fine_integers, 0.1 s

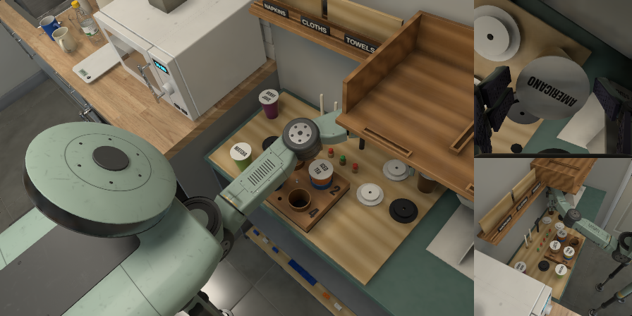R 839 -272 105, 0 0 -100, 50 -86 0, 92. Base. Camera 153 -484 1128, 27 55 -79, 72 -66 -21
83897,-27164,10546,30328,8176,-16,9245,0,0,0

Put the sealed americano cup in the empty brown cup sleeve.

83906,-27169,10625,30326,8172,-25,6340,-2,2,0
